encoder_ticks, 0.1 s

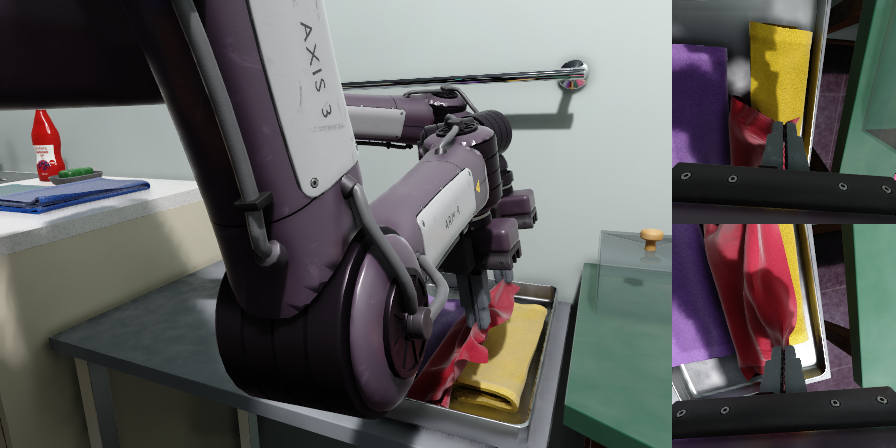R joints 11 1 -28 92 -22 -97 27, 473 -45 834, 14 -9 -99, 37 -92 14, 2. L joints 47 -1 -26 45 -64 -64 -69, 612 28 837, 12 -14 -98, 44 -88 18, 2. Torso joints 785. Base. Camera 21 -429 1104, 53 81 -25, 83 -55 -4
2171,2058,1725,3098,1801,946,2356,2,2579,2039,1750,2557,1319,1318,1266,2,785,0,0,2048

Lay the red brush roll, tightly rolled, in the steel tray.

2175,2061,1724,3095,1804,944,2360,4,2584,2036,1747,2548,1326,1320,1262,4,785,0,0,2048
